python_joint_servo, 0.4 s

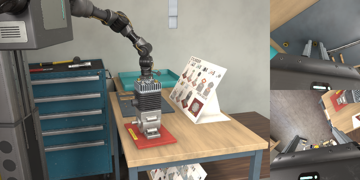R joints 127 25 -128 83 -75 36 141, 585 -293 497, 0 0 -100, 0 100 0, 110. L joints 66 54 -120 61 -39 9 -99, 443 584 29, 0 0 -100, -40 -92 0, 24. Torso joints 917. Base. Camera 567 -980 518, -12 95 -29, 99 12 -4
right.servo_j([2.224, 0.443, -2.237, 1.445, -1.303, 0.620, 2.459])
right.gripper.move(0.110)
left.servo_j([1.145, 0.947, -2.095, 1.058, -0.683, 0.155, -1.729])
left.gripper.move(0.024)
torso.move(0.917)
base.move(0.000, 0.000, 0.000)

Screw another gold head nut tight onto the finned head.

left.servo_j([1.141, 0.943, -2.095, 1.050, -0.678, 0.158, -1.733])
